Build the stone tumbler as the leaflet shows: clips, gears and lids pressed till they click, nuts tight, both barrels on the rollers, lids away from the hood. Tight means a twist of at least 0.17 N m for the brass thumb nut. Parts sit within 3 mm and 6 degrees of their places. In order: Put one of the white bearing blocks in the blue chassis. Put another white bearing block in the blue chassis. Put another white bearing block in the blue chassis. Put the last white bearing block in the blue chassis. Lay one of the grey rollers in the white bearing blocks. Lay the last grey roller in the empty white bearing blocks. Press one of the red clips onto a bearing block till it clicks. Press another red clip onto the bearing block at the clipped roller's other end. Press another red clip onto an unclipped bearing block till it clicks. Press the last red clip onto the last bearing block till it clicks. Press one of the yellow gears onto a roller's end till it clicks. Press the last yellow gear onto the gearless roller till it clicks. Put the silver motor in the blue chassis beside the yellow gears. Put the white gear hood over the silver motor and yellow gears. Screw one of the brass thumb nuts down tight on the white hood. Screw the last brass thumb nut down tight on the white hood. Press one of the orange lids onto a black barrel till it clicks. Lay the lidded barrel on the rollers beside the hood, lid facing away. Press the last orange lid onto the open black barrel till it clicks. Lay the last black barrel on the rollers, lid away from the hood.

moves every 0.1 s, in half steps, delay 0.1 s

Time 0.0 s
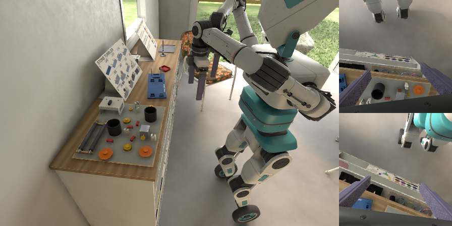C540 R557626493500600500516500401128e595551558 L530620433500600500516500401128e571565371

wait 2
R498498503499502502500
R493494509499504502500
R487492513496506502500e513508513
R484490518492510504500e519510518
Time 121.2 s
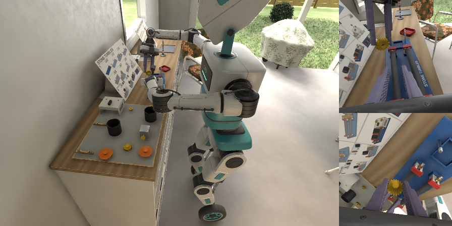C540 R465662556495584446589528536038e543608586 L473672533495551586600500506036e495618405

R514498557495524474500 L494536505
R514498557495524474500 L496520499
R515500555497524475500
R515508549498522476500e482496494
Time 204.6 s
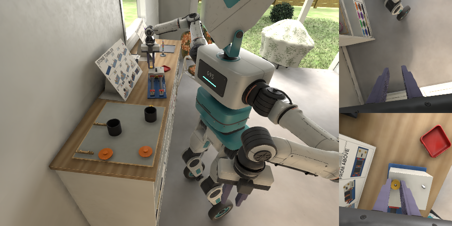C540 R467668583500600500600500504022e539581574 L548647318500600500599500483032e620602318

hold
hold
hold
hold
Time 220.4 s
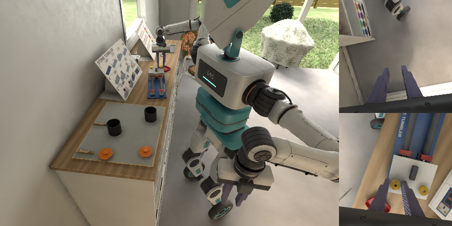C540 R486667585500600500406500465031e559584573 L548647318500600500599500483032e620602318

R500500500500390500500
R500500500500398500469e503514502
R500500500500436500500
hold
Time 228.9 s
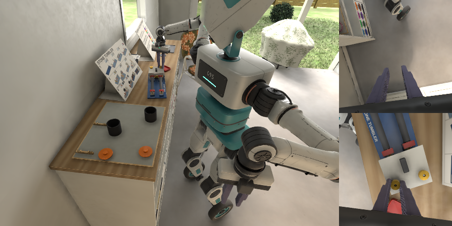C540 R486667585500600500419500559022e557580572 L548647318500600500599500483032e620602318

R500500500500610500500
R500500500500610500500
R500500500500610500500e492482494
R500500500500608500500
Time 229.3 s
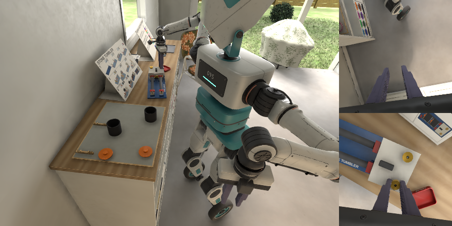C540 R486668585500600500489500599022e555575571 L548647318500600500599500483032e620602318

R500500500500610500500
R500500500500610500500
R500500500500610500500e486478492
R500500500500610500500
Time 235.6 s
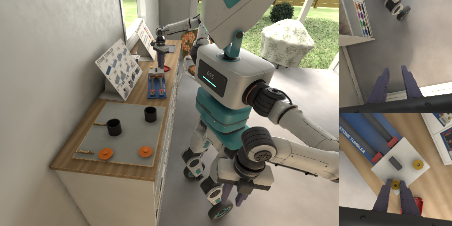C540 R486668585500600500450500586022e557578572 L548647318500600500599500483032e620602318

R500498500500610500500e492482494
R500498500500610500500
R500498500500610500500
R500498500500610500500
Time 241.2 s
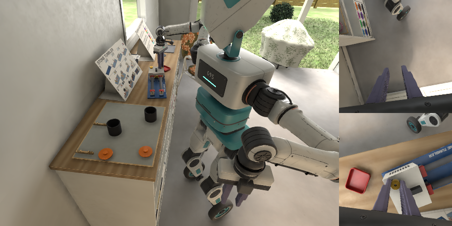C540 R486667585500600500453500412022e559588574 L548647318500600500599500483032e620602318

R500500500500592500500e498492499
R500500500500608500500
R500500500500608500500
R500500500500608500500e497488498
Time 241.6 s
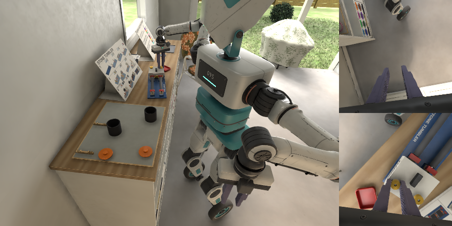C540 R486667585500600500405500468022e558585574 L548647318500600500599500483032e620602318

R500500500500608500500
R500500500500610500500
R500500500500610500500e495484496
R500500500500608500500
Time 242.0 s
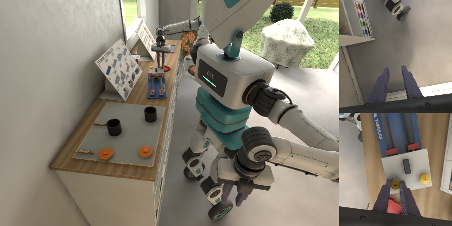C540 R486667585500600500412500548022e558582573 L548647318500600500599500483032e620602318

R500500500500608500500
R500500500500608500500e494482495
R500500500500608500500
R500500500500608500500
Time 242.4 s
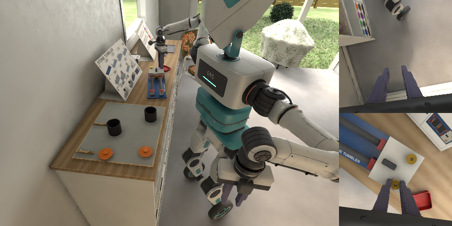C540 R486668585500600500476500597022e556578572 L548647318500600500599500483032e620602318

R500500500501608498500e492480494
R500500500501608498500
R500500500500610500500
R500500500500610500500
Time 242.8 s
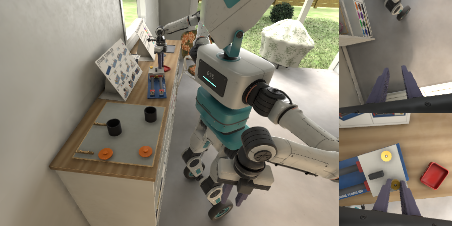C540 R486668585500600500555500584022e554573570 L548647318500600500599500483032e620602318

R500500500500608500500e487476490
R500500500500608500500
R500500500500608500500
R500500500500608500500e484474488
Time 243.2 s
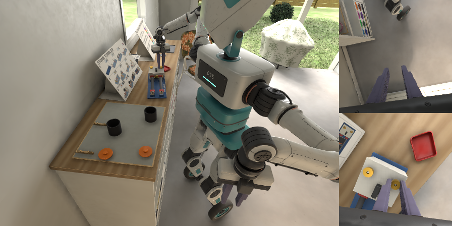C540 R486668585500600500599500517022e551566567 L548647318500600500599500483032e620602318

R500500500500602500500
R500500500500564500500
R500500500501524498500
hold
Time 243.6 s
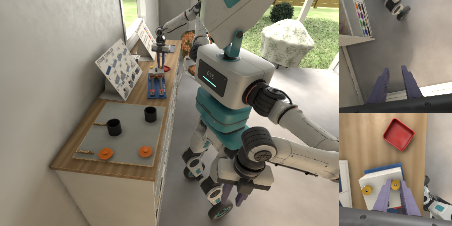C540 R486668585500600500595500469022e548563565 L548647318500600500599500483032e620602318

hold
Re505506504
Re516522512
Re526538518
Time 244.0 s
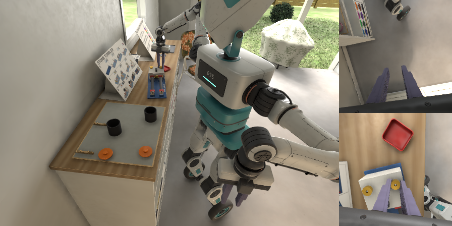C540 R486668585500600500595500469022e550565567 L548647318500600500599500483032e620602318

Re530546521
Re527550521
Re524550518
Re522552517
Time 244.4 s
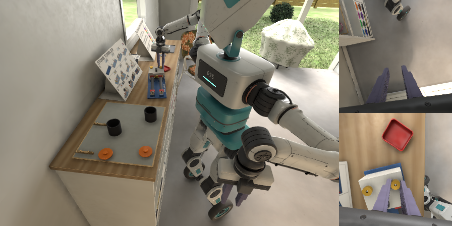C540 R486668585500600500595500469022e555576571 L548647318500600500599500483032e620602318

Re521556516
Re517556513
Re514556511
Re513558510
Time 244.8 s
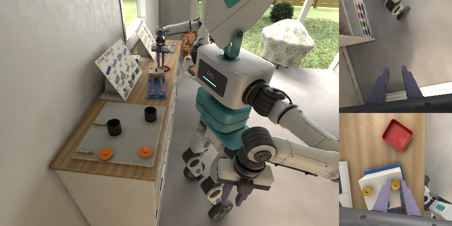C540 R486668585500600500595500469022e559588574 L548647318500600500599500483032e620603318

Re508560509
hold
hold
hold
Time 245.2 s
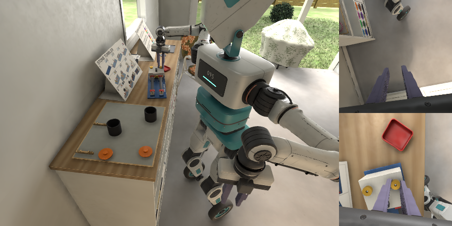C540 R486668585500600500595500469022e560595575 L548647318500600500599500483032e620602318

R500498500500500500511
hold
hold
hold
R500494500
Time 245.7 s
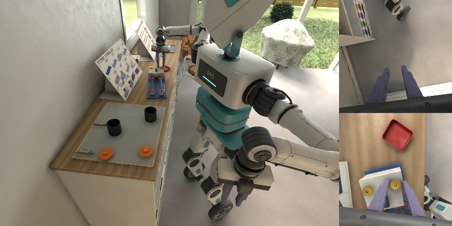C540 R486667585500600500595500469033e560595575 L548647318500600500599500483032e620602318

R500478500e503502500
R500460497e503502500
R499448489499498502500
R498450473500492500500
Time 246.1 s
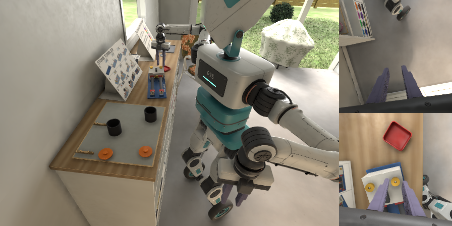C540 R486660584500600500595500469033e561595575 L548647318500600500599500483032e620602318

R498466448498484499500
R495482425498476499500
R494494407500472500500e490502503
R493500398500470500500e481508505
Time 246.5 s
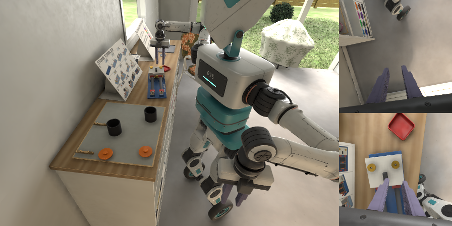C540 R485655568500600500599500485033e559593575 L548647318500600500599500483032e620602318

R491502397498468499500e467506507
R493502395498468499500e461502508
R493502395497468500500e454504507
R493502395497468500500e441508507
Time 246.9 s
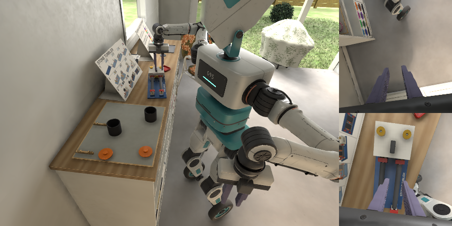C540 R483655545500600501600500510033e551594577 L548647318500600500599500483032e620602318

R493502395498468499500e427508506
R493502395498468499500e415510502
R493504395497468500500e404516494
R491504397497468500500
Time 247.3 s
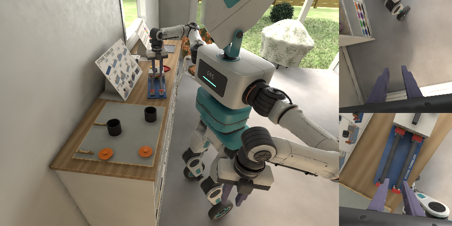C540 R482655522500600500594500534033e532597577 L548647318500600500599500483032e620602318

R491504397500468500500
R493504395500468500500
R493504395497470500500
R493504395497470500500
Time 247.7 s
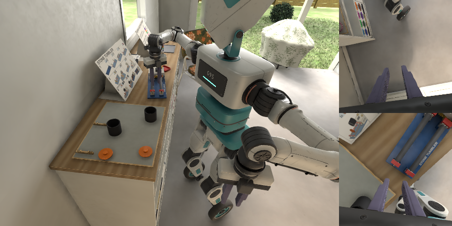C540 R480656499500600501583500555033e505603569 L548647318500600500599500483032e620602318

R491504397498468499500
R493504395498468499500
R493506395499468502500e408524403
R493506395499468502500e422512401
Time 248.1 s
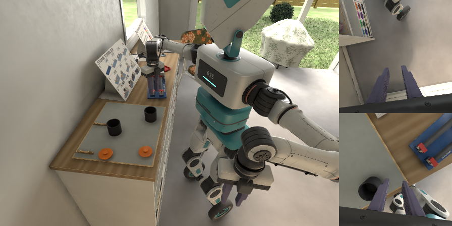C540 R479657477500600501568499574033e481610549 L548647318500600500599500483032e620602318

R493506395497468500500e436496400
R494508397498468499500e446488400
R494508397499468502500e455482404
R491508397499468502500e465486402
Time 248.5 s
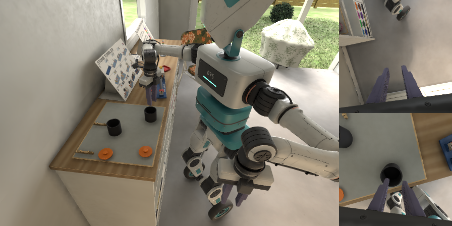C540 R477659454500600501548499588033e469608526 L548647318500600500599500483032e620602318

R491508397497468500500
R491512397497468500500
R491514397497468500500
R493514395497468500500
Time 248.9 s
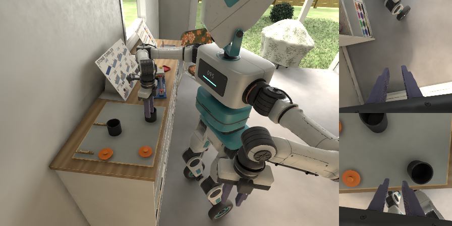C540 R476661431501600501525499597033e464608503 L548647318500600500599500483032e620602318

R491516397497468500500
R492518400497468500500
R492524400497468500500
R492532405498470503503
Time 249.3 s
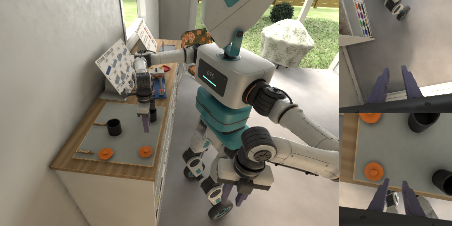C540 R474665409501600501500499600033e467609482 L548647318500600500599500483032e620602318

R493542421498474503500
R493546441497480500500
R495544468497490500500
R495534486497496500500
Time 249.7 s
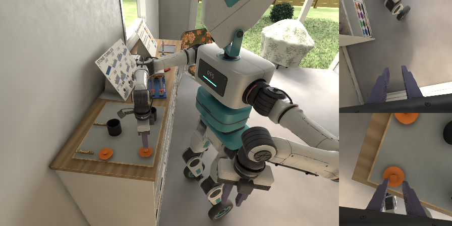C540 R474676395500600501485499599036e471612470 L548647318500600500599500483032e620602318

R497518498
hold
hold
R500500500
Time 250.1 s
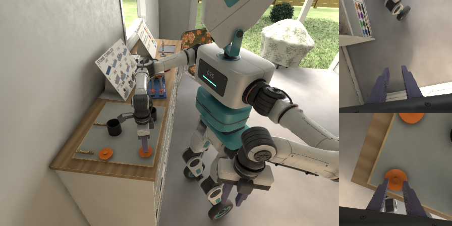C540 R473677395500600500485500599036e471613470 L548647318500600500599500483032e620602318

hold
R500504500
R499516502
R497526500
R497528500
